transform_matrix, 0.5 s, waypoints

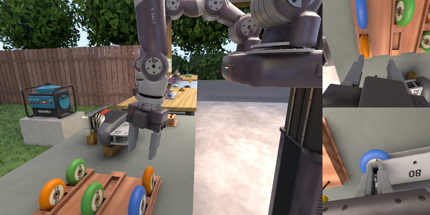R 495 -133 123, 0 0 -100, -3 100 0, 12. L 375 248 126, 19 3 -98, 97 -19 18, 52. Base. Camera 226 653 353, 22 -94 -25, -98 -22 -2
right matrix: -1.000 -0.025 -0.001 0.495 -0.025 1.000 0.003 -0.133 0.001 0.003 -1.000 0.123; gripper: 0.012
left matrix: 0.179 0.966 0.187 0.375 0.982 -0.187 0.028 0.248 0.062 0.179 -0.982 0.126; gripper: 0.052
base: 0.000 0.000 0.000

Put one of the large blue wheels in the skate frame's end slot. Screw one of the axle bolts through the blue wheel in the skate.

right matrix: -0.374 0.928 0.000 0.495 0.928 0.374 0.001 -0.132 0.000 0.000 -1.000 0.122; gripper: 0.000
left matrix: -0.015 1.000 -0.001 0.357 1.000 0.015 0.001 0.325 0.001 -0.001 -1.000 0.120
